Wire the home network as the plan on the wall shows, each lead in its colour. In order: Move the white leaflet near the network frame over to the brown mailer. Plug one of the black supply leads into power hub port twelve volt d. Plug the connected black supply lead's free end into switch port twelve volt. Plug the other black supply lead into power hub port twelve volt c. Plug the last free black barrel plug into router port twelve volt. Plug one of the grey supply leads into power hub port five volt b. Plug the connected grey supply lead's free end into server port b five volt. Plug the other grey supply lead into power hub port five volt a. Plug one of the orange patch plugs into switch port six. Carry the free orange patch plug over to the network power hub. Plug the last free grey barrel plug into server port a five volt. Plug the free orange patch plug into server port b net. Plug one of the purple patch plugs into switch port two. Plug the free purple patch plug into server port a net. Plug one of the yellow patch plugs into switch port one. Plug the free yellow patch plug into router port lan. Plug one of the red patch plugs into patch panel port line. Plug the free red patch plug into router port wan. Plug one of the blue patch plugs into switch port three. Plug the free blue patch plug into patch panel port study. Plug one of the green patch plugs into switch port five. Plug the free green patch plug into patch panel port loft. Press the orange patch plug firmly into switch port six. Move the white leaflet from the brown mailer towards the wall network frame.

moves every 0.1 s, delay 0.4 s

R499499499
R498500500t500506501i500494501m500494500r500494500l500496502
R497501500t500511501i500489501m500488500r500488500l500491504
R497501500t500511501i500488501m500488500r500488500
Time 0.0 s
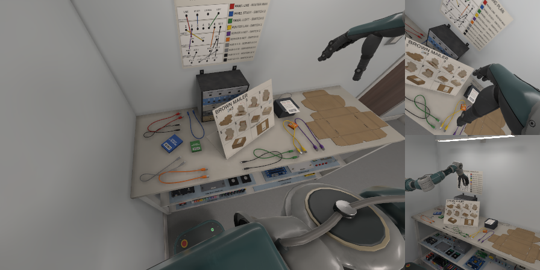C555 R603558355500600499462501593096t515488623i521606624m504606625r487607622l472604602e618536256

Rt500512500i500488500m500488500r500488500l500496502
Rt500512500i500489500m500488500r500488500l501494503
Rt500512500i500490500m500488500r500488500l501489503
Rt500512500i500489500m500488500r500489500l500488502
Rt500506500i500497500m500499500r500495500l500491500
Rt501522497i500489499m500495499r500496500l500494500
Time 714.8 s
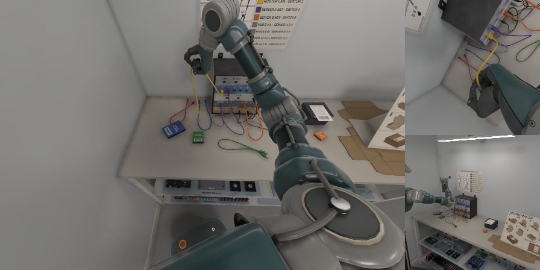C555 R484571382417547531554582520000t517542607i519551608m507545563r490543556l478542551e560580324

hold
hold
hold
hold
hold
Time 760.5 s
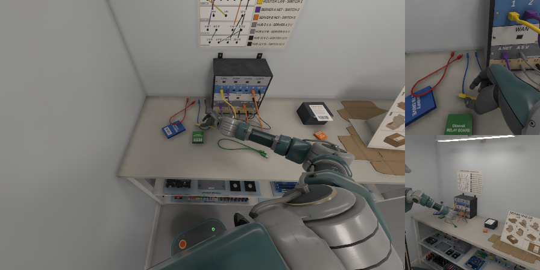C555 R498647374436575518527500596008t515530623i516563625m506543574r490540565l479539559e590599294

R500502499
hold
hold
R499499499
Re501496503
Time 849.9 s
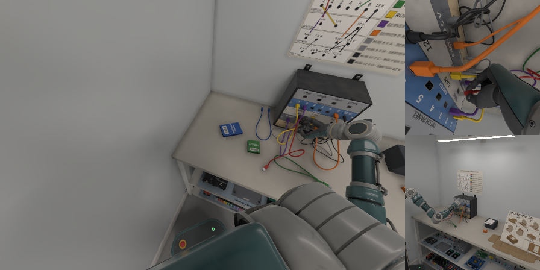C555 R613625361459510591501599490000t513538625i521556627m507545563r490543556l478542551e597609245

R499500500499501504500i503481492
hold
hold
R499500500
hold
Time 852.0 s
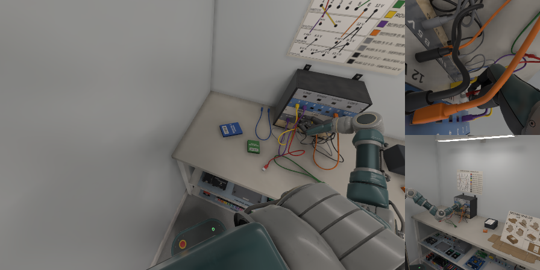C555 R613626363460515590467589470000t506540624i517555626m507545563r490543556l478542551e601605255

Rt509507498i499502502
Rt510511495i501497498m500499500
Rt510513494i502493496
Rt510516491i502490493
Rt510517491
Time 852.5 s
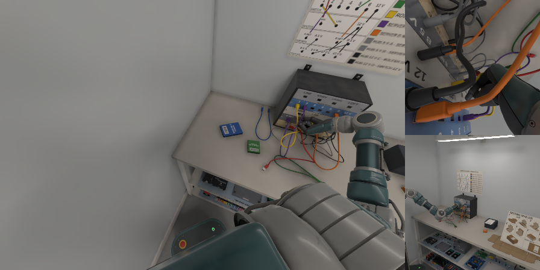C555 R614625364460515590467589470000t508555618i520532617m507546562r490543556l478542551e601604256

Rt510518491i502489492
Ri502490494
Ri502491494
Rt510518491i502489492
Ri503488491
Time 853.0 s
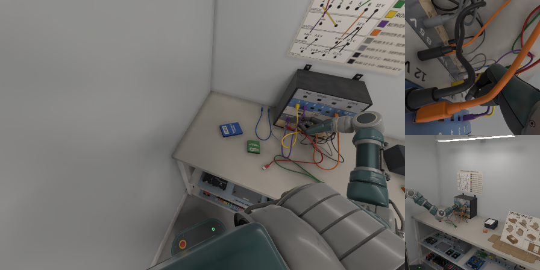C555 R614626364460515590467589470000t508556617i521530616m507547562r490543556l478542551e601605256

hold
Rt510519491
Ri502491493
hold
hold
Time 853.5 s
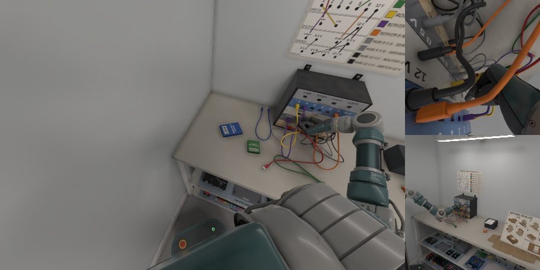C555 R614626364460515590467589470000t508556618i521529616m507547562r490543556l478542551e601605256

hold
Rt511520489
hold
hold
Rt511519490
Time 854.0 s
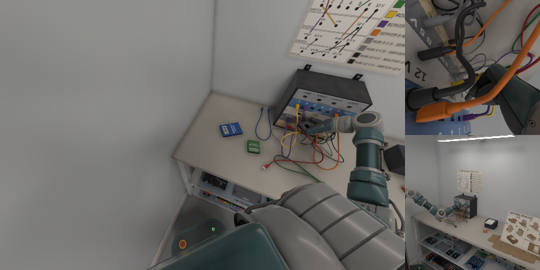C555 R614626364460515590467589470000t507556619i521529616m507547563r490543556l478542551e601605256

hold
hold
hold
hold
hold
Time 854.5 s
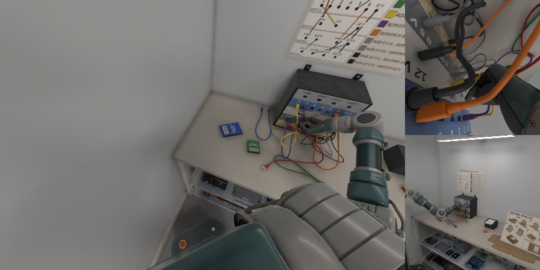C555 R614625364460515590467589470000t508556618i521529615m507547563r490543556l478542551e601604256

hold
hold
hold
hold
hold
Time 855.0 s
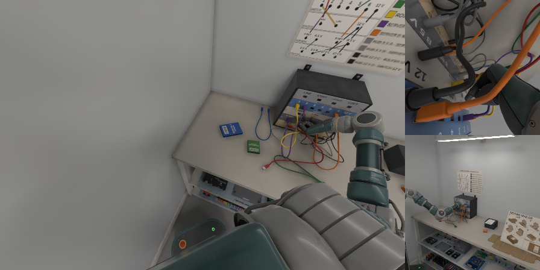C555 R614626364460515590467589470000t508556618i521529615m507547563r490543556l478542551e601604256

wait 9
Rt510514493i501496497m500497501r500500501l501499501
Rt509497501i498512505m500499503r500497503l501498503
Rt506478505i495529509m500497507r500497506l501498505
Rt506474506i495532509m500497510r500499505l501498506
Rt506477505i495534507r500500504
Rt507484504i495530505m499499505l500499504
Ri498518501r500500502l500500502
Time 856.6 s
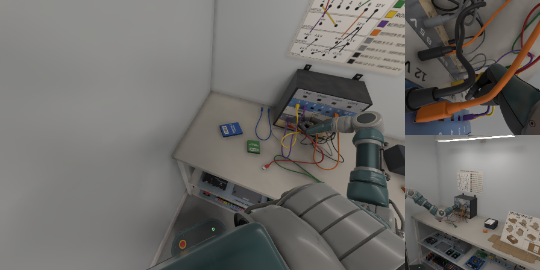C555 R614626364460515590467589470000t508554619i520534617m507547564r490541558l478541553e601604256

Rm500500501r500500502
R499499496501500499500i499503500r500500502
R500498490503499497500i499498500r500500502
R502497484506499495500i500496500
R503496479507499494500i500494500e497505478
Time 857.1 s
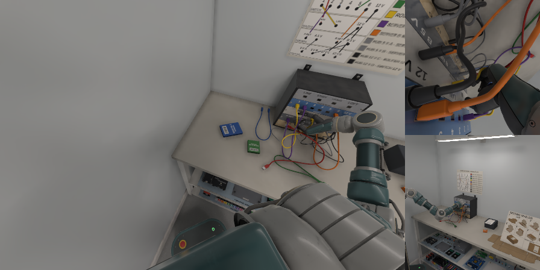C555 R614625364460515590467589470016t515529625i514576626m506543574r490540564l479539559e601604256

R504493477508498492500i500494500
R504489476509498491500i500494499
R504483476510498491500i500495499
R503475476510497490500i500496500
R503469477511497489500i500498500
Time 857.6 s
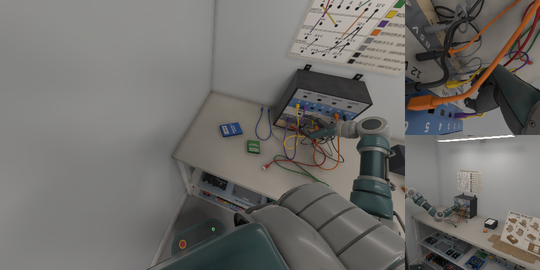C555 R615624357459512590474594476015t515528625i514572626m506543574r490540566l479539559e600606249

R502467477511497489500
R501468477509494491500
R500468478506489493500
R500468478503485495500
R499467477501483496500
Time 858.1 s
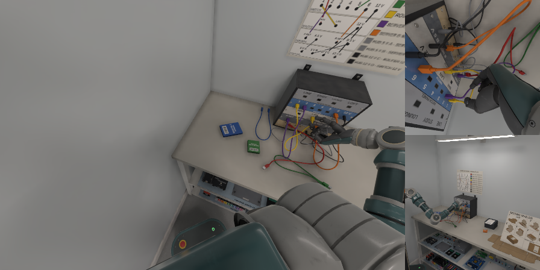C555 R617612345456503590493599493012t515528625i515566625m507543574r490540566l479539559e597608237

R498466476500482496500
R497466476499481496500
R497469479499483497500
R497475483500486498500
R498484489500491498500
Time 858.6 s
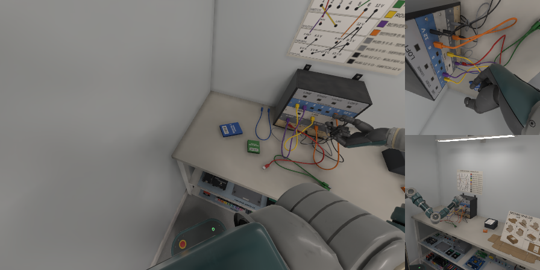C555 R617596333438503578504600500012t515528625i515566625m507543574r490540566l479539559e600603232

hold
hold
hold
hold
hold
